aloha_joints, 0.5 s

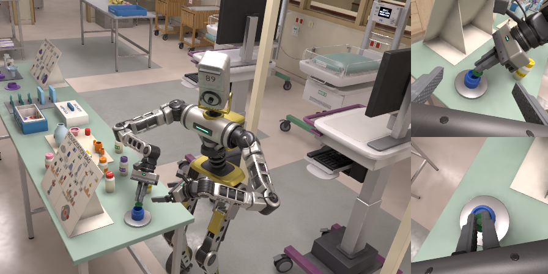R joints 72 26 -79 108 -134 78 57, 492 -5 101, 53 24 -81, 42 -91 0, 9. L joints 45 51 -37 106 -74 60 -42, 470 112 191, 21 -87 -45, -97 -24 0, 110. Torso joints 415. Base. Camera 1434 1037 1159, -70 -54 -46, -65 76 10
[0.785, 0.887, -0.640, 1.852, -1.283, 1.052, -0.727, 1.00, 1.250, 0.446, -1.372, 1.893, -2.342, 1.361, 0.988, 0.08, 0.415, 0.000, 0.000, 0.000]

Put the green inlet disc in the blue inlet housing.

[0.782, 0.887, -0.640, 1.851, -1.283, 1.051, -0.731, 1.00, 1.220, 0.427, -1.417, 1.828, -2.391, 1.289, 0.987, 0.00, 0.417, 0.000, 0.000, 0.000]
